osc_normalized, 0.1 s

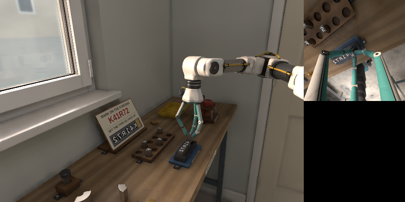R 471 -255 76, 0 10 -100, -89 -45 -4, 12, tips 0 -17 198, 5 3 198, -13 8 199. Base. Camera 211 502 499, 48 -81 -32, -87 -50 -4

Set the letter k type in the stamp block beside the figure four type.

[0.000, 0.009, -0.011, 0.013, 0.010, 0.000, 0.99, 0.000, 0.000, 0.000, 0.000, 0.000, 0.000, 0.000, 0.000, 0.000, 0.000, 0.000, 0.000]
